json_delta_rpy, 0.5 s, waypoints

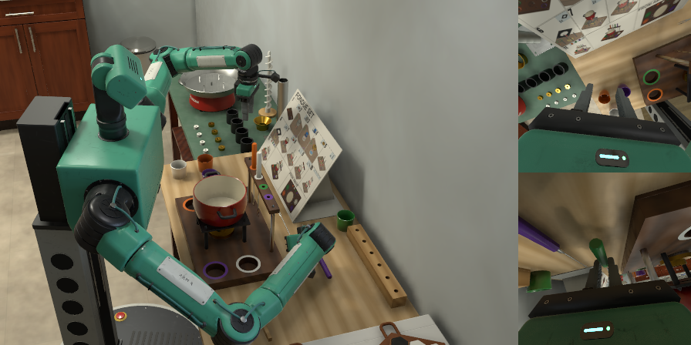R 552 48 45, -27 66 -70, -95 -31 7, 13. L 382 474 253, 0 -1 -100, -25 -97 1, 44. Base. Camera 478 -1348 1309, -2 81 -58, 100 4 2

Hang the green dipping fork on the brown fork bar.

{"right": {"position": {"x": -3.0, "y": -26.2, "z": 95.2}, "rotation": {"roll": -15.6, "pitch": 21.0, "yaw": -29.6}, "grip": 0.00}, "left": {"position": {"x": -0.1, "y": -0.1, "z": 0.1}, "rotation": {"roll": 0.0, "pitch": -0.1, "yaw": 0.1}}, "base": {"forward": 0.2, "left": 0.0, "turn_left": 0.0}}
